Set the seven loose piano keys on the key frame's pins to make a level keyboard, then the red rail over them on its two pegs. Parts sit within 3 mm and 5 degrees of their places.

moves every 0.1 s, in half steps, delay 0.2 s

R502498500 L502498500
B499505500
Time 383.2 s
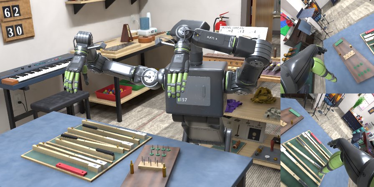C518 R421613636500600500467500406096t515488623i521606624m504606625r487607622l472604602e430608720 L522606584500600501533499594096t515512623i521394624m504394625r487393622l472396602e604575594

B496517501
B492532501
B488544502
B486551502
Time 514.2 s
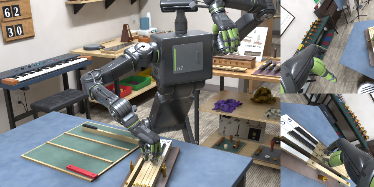C518 R495667564497600491597500475014t515530625i520559626m504560625r490540566l478539560e435609636 L572573614500600501469499595096t515512623i521394624m504394625r487393622l472396602e632542673

Ri502500499m502501500
Ri502499500
hold
hold
R500474504t500498500i500502500m500502500
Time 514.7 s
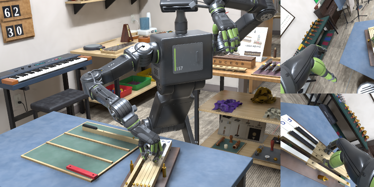C518 R495667564497600491597500475021t515528624i523565625m506565625r490540566l478539559e435609636 L572573614500600501469499595096t515512623i521394624m504394625r487393622l472396602e632542673

R497452508500496500500
R488450523500488500500
R477462544500482500500
R463478565502474500500
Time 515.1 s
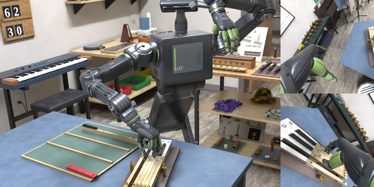C518 R495661565498600491597500477024t515527624i523567625m506566625r490540566l478539560e434607636 L572573614500600501469499595096t515512623i521394624m504394625r487393622l472396602e632542673

R452492583504468500500
R449498590504466500500
R447498592504466500500
R447498592504466498500
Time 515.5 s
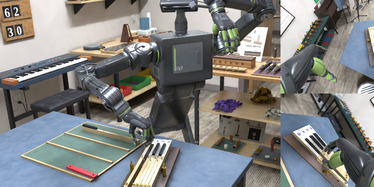C518 R486657580499600492600501497025t515526624i523567625m506567625r490540566l478539560e427603644 L572573614500600501469499595096t515512623i521394624m504394625r487393622l472396602e632542673

R447498592504464500500
R447500592504464500500
R447502592504464500500
R447506592504466500500
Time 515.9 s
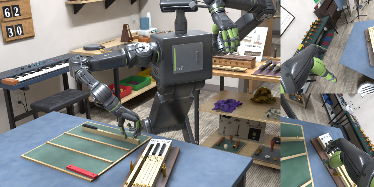C518 R474657599501600493597501523025t515526624i523567625m506567625r490540566l478539560e419595657 L572573614500600501469499595096t515512623i521394624m504394625r487393622l472396602e632542673

R447510592504466500500e486462549
R449514592504466502500e491466545
R449514590504466502500e493466546
R447514590504464502500
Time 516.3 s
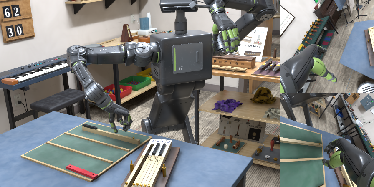C518 R462659619502600496588500547025t515526624i523567625m506567625r490540566l478539560e415585668 L572573614500600501469499595096t515512623i521394624m504394625r487393622l472396602e632542673

R449514588504466502500
R454514583504470502500
R458512575504472502500
R465510564502476502500
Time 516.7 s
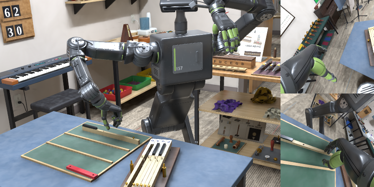C518 R451662638501600498573500568025t515526624i523567625m506567625r490540566l478539560e414577678 L572573614500600501469499595096t515512623i521394624m504394625r487393622l472396602e632542673

R470508554502480502500
R477506544502484502500
R483504535502486500500
R491500519
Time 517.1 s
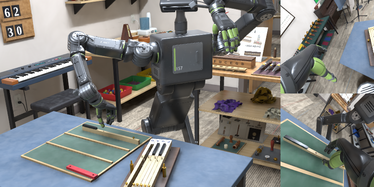C518 R443665651500600500561500580025t515526624i523567625m506567625r490540566l478539560e414571684 L572573615500600501469499595096t515512623i521394624m504394625r487393622l472396602e632542673

R498498506
hold
hold
hold
hold
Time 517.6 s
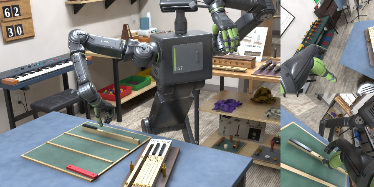C518 R441665655501600500557499582025t515526624i523567625m506567625r490540566l478539560e415570686 L572573615500600501469499595096t515512623i521394624m504394625r487393622l472396602e632542673

hold
R502498500
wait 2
R502516500t500501500
R502536500
R502542500500498502500
R500540500
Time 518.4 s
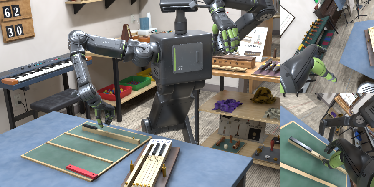C518 R442668654501600500557499582025t515527624i523567625m506567625r490540566l478539560e414570685 L572573615500600501469499595096t515512623i521394624m504394625r487393622l472396602e632542673

R502530502
R502520502498500500500
R502510502
hold
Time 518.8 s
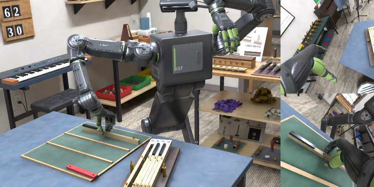C518 R441676654500600501556500583024t515527624i523567625m506567625r490540566l478539560e414575680 L572573614500600501469499595096t515512623i521394624m504394625r487393622l472396602e632542673

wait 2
Rt501509500i498494500m498493500
hold
Ri498494500m498493500
Ri499494500m499495500
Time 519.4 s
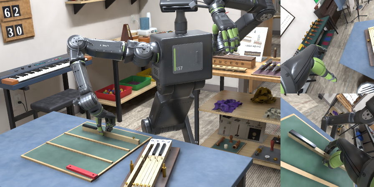C518 R441677654500600500556500583022t515529624i523566625m506565625r490540566l478539560e414575679 L572573615500600501469499595096t515512623i521394624m504394625r487393622l472396602e632542673

Rt500502500i500494499m500493499
Rt500504500i500494500m500492499
Rt500507499i500494499m500491498
Rt500510498i499494499m500491497
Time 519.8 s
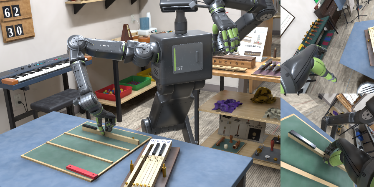C518 R441677654500600500556500583009t516534625i521559626m504559626r490540566l478539560e414575679 L572573615500600501469499595096t515512623i521394624m504394625r487393622l472396602e632542673

Rt500513497i499492498m501492496
Rt500516496i499492498m501495497
hold
hold
R502482502t498504498i500500499m500501499
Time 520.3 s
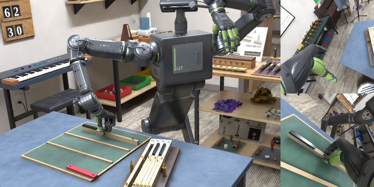C518 R441677654500600500556500583007t515534626i521556626m504556626r490540566l478539560e414575679 L572573615500600501469499595096t515512623i521394624m504394625r487393622l472396602e632542673

R502464502t499506496i501503500m500501498
R502446502t499507495i501504500m501502498
R502436502t500509494i501500499m501498497
R502438504t500509496i500496498m501494497
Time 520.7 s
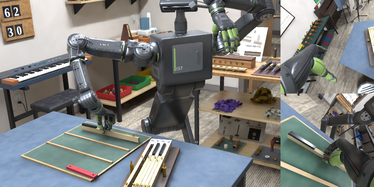C518 R441673654500600500556500583009t514534625i521559626m504559626r490540566l478539560e414573681 L572573614500600501469499595096t515512623i521394624m504394625r487393622l472396602e632542673

R500446504t500508499m500490497
R500468502
R502488500
hold
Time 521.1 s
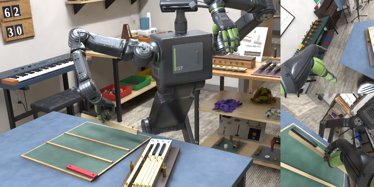C518 R441660654500600500556500583008t514537623i522560626m504559625r490540566l478539560e415567688 L572573615500600501469499595096t515512623i521394624m504394625r487393622l472396602e632542673

hold
hold
hold
R511494483498508498500
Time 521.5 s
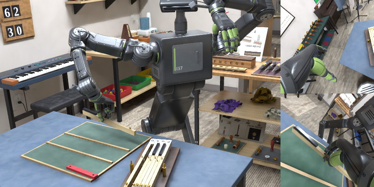C518 R441660654500600500556500583008t515536624i522560626m504558625r490540566l478539560e415567688 L572573614500600501469499595096t515512623i521394624m504394625r487393622l472396602e632542673

R523490460498516496500
R530486442496522494500
R537484433495528492500
R542486423495532492500
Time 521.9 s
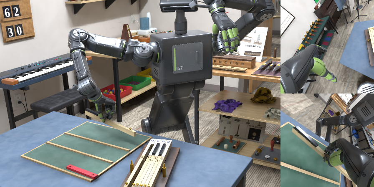C518 R445658649502600499562500578008t515536624i522560626m504558625r490540566l478539560e415569687 L572573615500600501469499595096t515512623i521394624m504394625r487393622l472396602e632542673

R547488415494534494500
R549492413494534496500
R549496413494534496500
R549498413496534498500
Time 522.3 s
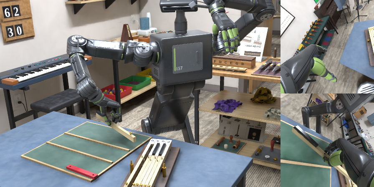C518 R454656631506600494579498561008t515536624i522560626m504558625r490540566l478539560e414575680 L572573615500600501469499595096t515512623i521394624m504394625r487393622l472396602e632542673

R549498413498534500500
R549496413498534500500
R549496413498534500500
R549496413498534500500
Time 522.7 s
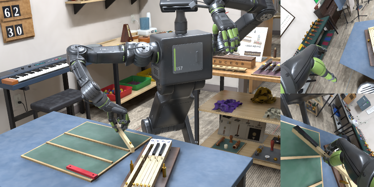C518 R465656609506599491593498536008t515536624i522560626m504558625r490540566l478539560e415587666 L572573614500600501469499595096t515512623i521394624m504394625r487393622l472396602e632542673

R549498413498534502500
R549496413498534502500
R549496415498534500500
R546496419498534500500
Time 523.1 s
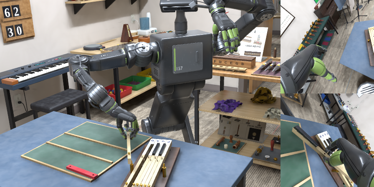C518 R474656592503599490599498514008t515536624i522560626m504558625r490540566l478539560e418594657 L572573614500600501469499595096t515512623i521394624m504394625r487393622l472396602e632542673

R542496425498530500500e534526450
R535498436498526502500e531516456
R528502450498520502500
R521512463
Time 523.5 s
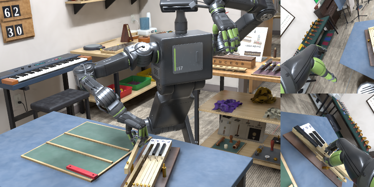C518 R484656574501600490600498490008t515536624i522560626m504558625r490540566l478539560e426602646 L572573614500600501469499595096t515512623i521394624m504394625r487393622l472396602e632542673

R516522473498504500500
R509526487
R502522498
R500510504
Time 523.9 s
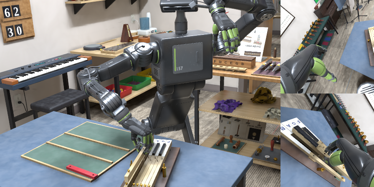C518 R488660566500599490599498483008t515536624i522560626m504558625r490540566l478539560e431606639 L572573614500600501469499595096t515512623i521394624m504394625r487393622l472396602e632542673

R502502504
hold
hold
hold
hold
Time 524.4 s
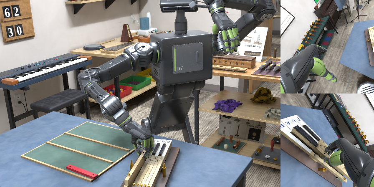C518 R488663566500599489599498483008t515536624i522560626m504558625r490540566l478539560e432607639 L572573614500600501469499595096t515512623i521394624m504394625r487393622l472396602e632542673

R500498504500498500500
R500500504
R502502504
R502502502
R502504502502500498500
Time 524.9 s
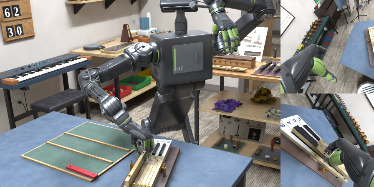C518 R488663566500599489599498484008t515536624i522560626m504558625r490540566l478539560e432607639 L572573614500600501469499595096t515512623i521394624m504394625r487393622l472396602e632542673

R500506502
R500506502502500500500
hold
hold
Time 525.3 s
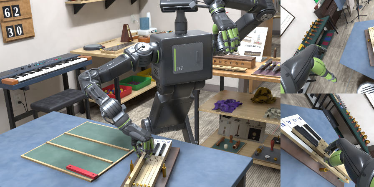C518 R488665566501600491599497484008t515536624i522560626m504558625r490540566l478539560e432608639 L572573614500600501469499595096t515512623i521394624m504394625r487393622l472396602e632542673

hold
hold
hold
hold
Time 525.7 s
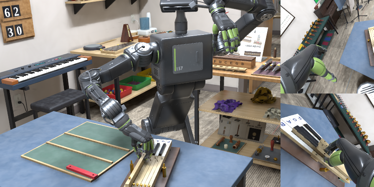C518 R488666566501600491599498484008t515536624i522560626m504558625r490540566l478539560e432608638 L572573614500600501469499595096t515512623i521394624m504394625r487393622l472396602e632542673

hold
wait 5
R502496504498500502500
R502496504496500502500
R502496504494500502500
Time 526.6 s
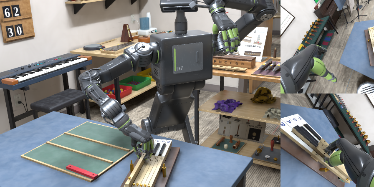C518 R488666566501600491599498484008t515536624i522560626m504558625r490540566l478539560e432608638 L572573614500600501469499595096t515512623i521394624m504394625r487393622l472396602e632542673

R502498504492500501500
R502498504494500502500
R502496504496500502500
hold
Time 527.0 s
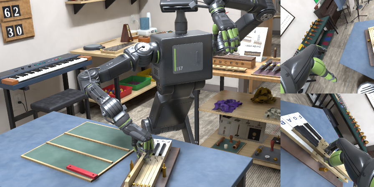C518 R488666566500599486599498484008t515536624i522560626m504558625r490540566l478539560e431608640 L572573614500600501469499595096t515512623i521394624m504394625r487393622l472396602e632542673

hold
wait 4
R502500504498498502500
R502504504496498502500
R502504504492500503500
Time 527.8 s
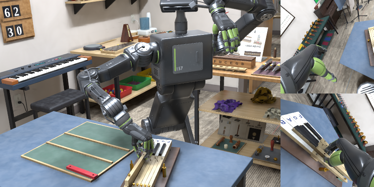C518 R488665566499599485599499484008t515536624i522560626m504558625r490540566l478539560e431607640 L572573614500600501469499595096t515512623i521394624m504394625r487393622l472396602e632542673

R502500504490502503500
hold
hold
hold
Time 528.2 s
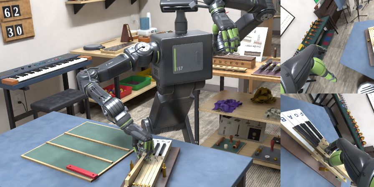C518 R488667567497598480599500484008t515536624i522560626m504558625r490540566l478539560e430607642 L572573614500600501469499595096t515512623i521394624m504394625r487393622l472396602e632542673

hold
hold
Rt500505499i500498500m500499500
Rt501500500i500499500m500499500
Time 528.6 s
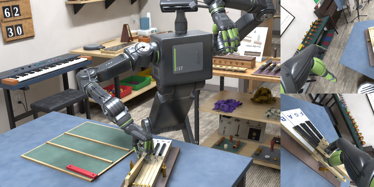C518 R488667567497598480599500484008t515536624i522560626m504558625r490540566l478539560e429607642 L572573614500600501469499595096t515512623i521394624m504394625r487393622l472396602e632542673

Rt500498500i500502500m500502500
Rt500496500i500504500m500504500
Rt499496500i499505500m499505500
Rt500496500i500503500m500504500
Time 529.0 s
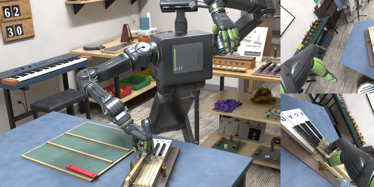C518 R488667567497598480599500484010t516534624i522561626m504559626r490540566l478539560e429607642 L572573614500600501469499595096t515512623i521394624m504394625r487393622l472396602e632542673

Rt500497500i501501500m501502500
Rt500498500m502501500
Ri501500499m502501500
Ri501500499
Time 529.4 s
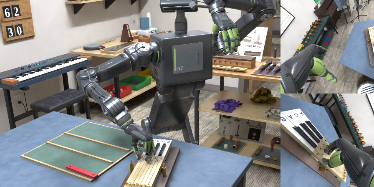C518 R488667567497598480599500484019t515530624i522565626m504564626r490540566l478539560e429607642 L572573614500600501469499595096t515512623i521394624m504394625r487393622l472396602e632542673

hold
hold
R500476504t500495500i500505500m500505500
R498456504500502500500
R494456502500512500500
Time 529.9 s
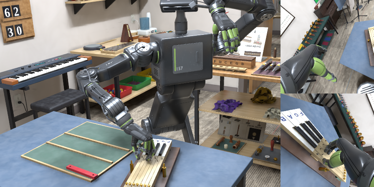C518 R488667567497598480599500484021t515529624i523565625m506565626r490540566l478539560e429607642 L572573614500600501469499595096t515512623i521394624m504394625r487393622l472396602e632542673

R490470503502520500500t500498500
R480480504502528500500
R466484503502534500500
R456490503504542498500
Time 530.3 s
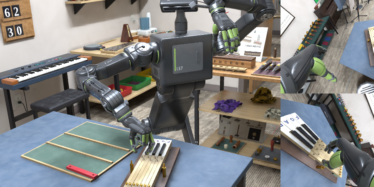C518 R487659567496598481597500476030t515524624i523570625m506570626r490540566l478539560e427604643 L572573614500600501469499595096t515512623i521394624m504394625r487393622l472396602e632542673

R450494504504548496500
R442498504504554496500
R433498505504560496500
R429496505504566496500
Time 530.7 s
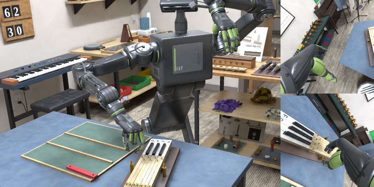C518 R477657567492599485585500448031t515524624i523570625m506570626r490540566l478539560e423600650 L572573614500600501469499595096t515512623i521394624m504394625r487393622l472396602e632542673

R425498504504568494500
R427502505504568494500
R425506504502568494500
R425512504500568494500
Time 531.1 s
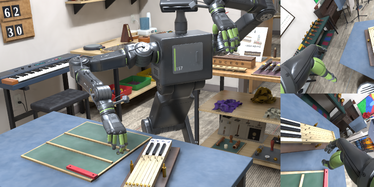C518 R462657568490599494552500415031t515524624i523570625m506570626r490540566l478539560e419595657 L572573614500600501469499595096t515512623i521394624m504394625r487393622l472396602e632542673

R427514505500568494500
R433514505500564494500
R435512505498560494500
R442512504498554494500
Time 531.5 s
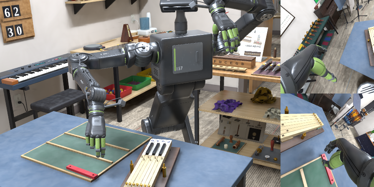C518 R445660569493600500504500400031t515524624i523570625m506570626r490540566l478539560e417592661 L572573614500600501469499595096t515512623i521394624m504394625r487393622l472396602e632542673

R450512504498548496500
R458508505498542496500
R463506505498536498500
R472504504498528498500
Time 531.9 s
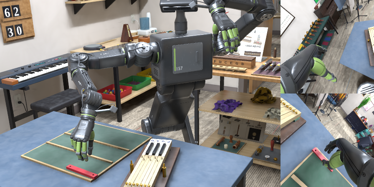C518 R431664569498600501460500408031t515524624i523570625m506570626r490540566l478539560e417592661 L572573614500600501469499595096t515512623i521394624m504394625r487393622l472396602e632542673

R480504504498520498500
R490500503500510500500
hold
hold
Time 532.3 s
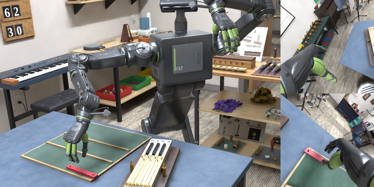C518 R426665570500600500444500417031t515524624i523570625m506570626r490540566l478539560e417593660 L572573614500600501469499595096t515512623i521394624m504394625r487393622l472396602e632542673

hold
hold
R504512502500502502500
R504528502500504502500
R504538502502504502500
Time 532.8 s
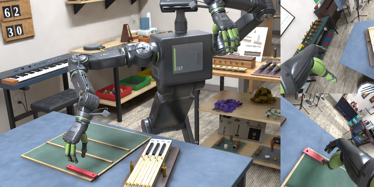C518 R425665570500600500443500418031t515524624i523570625m506570626r490540566l478539560e417593660 L572573614500600501469499595096t515512623i521394624m504394625r487393622l472396602e632542673

R504538500502504502500
R504534500
R502528502500500502500
R502522504
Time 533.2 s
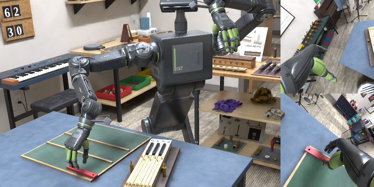C518 R426673569499600501441500419031t515524624i523570625m506570626r490540566l478539560e419596657 L572573614500600501469499595096t515512623i521394624m504394625r487393622l472396602e632542673

R502514504
R502506502
hold
hold
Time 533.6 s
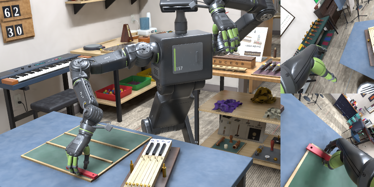C518 R426679570498600502441500419031t515524624i523570625m506570626r490540566l478539560e419599656 L572573614500600501469499595096t515512623i521394624m504394625r487393622l472396602e632542673

hold
Rt501509500i498494501m498493500
hold
Rt501507500i498493500
Rt500504500i499495499m500496499
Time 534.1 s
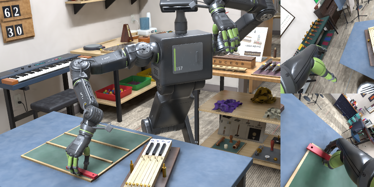C518 R426679569498600502441500419021t516530625i522566626m504565626r490540566l478539560e419599656 L572573614500600501469499595096t515512623i521394624m504394625r487393622l472396602e632542673

Rt500506499i499493498m500495498
Rt500508499i499491498m500493498
Rt501511497i499490497m500493497
Rt501514496i500490498m501493497
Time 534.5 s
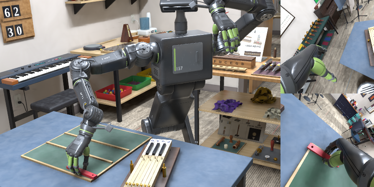C518 R426679569498600502441500419018t516530625i521563626m504563626r490540566l478539560e419599656 L572573614500600501469499595096t515512623i521394624m504394625r487393622l472396602e632542673

Rt501515496i500489497
Rt501517495
hold
hold
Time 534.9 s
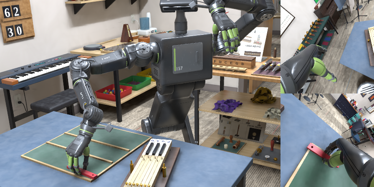C518 R426679569498600502441500419017t516529625i521561626m504561625r490540566l478539560e419599656 L572573614500600501469499595096t515512623i521394624m504394625r487393622l472396602e632542673

R500484502
R500470502
R502456502
R502450504
R502444504
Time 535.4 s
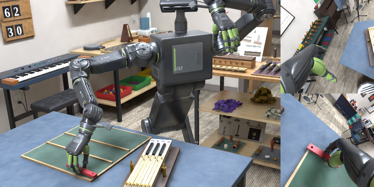C518 R426675569498600502441500419017t516530625i521561626m505562625r490540566l478539560e419597657 L572573614500600501469499595096t515512623i521394624m504394625r487393622l472396602e632542673

R500442502
R500446502
R502456502
R502474502
